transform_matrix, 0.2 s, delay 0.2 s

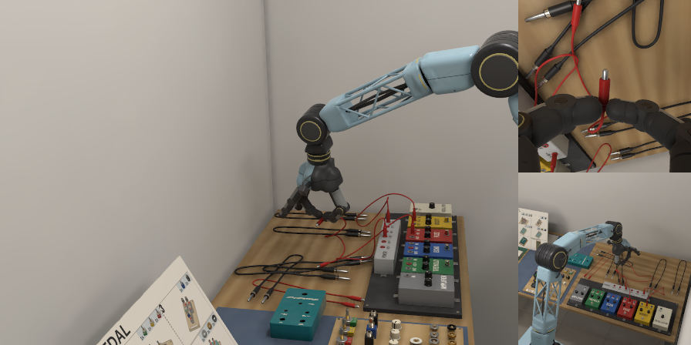R 794 -71 123, 5 -23 -97, 98 -19 10, 3, tips 0 -15 158, 30 108 170, 0 11 160, -30 95 177. Base. Camera 241 1500 722, 41 -87 -27, -91 -41 -5
matrix: 0.212 0.976 0.050 0.794 0.953 -0.195 -0.233 -0.071 -0.218 0.097 -0.971 0.123; gripper: 0.003; thumb: 0.000 -0.015 0.158; index: 0.030 0.108 0.170; middle: 0.000 0.011 0.160; ring: -0.030 0.095 0.177
base: 0.000 0.000 0.000

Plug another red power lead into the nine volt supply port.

matrix: -0.363 0.909 0.206 0.764 0.877 0.408 -0.255 -0.058 -0.316 0.088 -0.945 0.123; gripper: 0.000; thumb: 0.000 -0.011 0.156; middle: 0.000 0.006 0.157
